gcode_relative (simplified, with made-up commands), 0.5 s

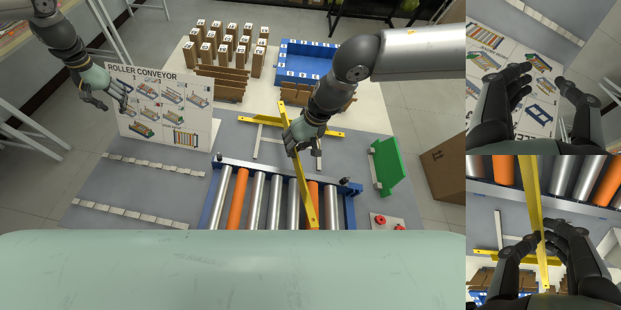R 435 -199 174, 1 5 -100, -7 100 5, 0, tips 0 -10 145, 23 7 146, 0 7 147, -23 8 146. L 568 402 230, 0 1 -100, -18 98 1, 38, tips 0 29 145, 23 -27 147, 0 -27 147, -23 -27 146. Base. Head 0 60. Camera 122 1 678, 50 0 -87, 0 -100 0

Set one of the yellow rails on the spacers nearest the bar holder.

T1 G91 G1 X-22.7 Y15.2 Z10.9 A0.8 B0.4 C32.0 S0.0
T2 G91 G1 X0.0 Y0.0 Z0.0 A0.0 B0.0 C0.0 S38.5
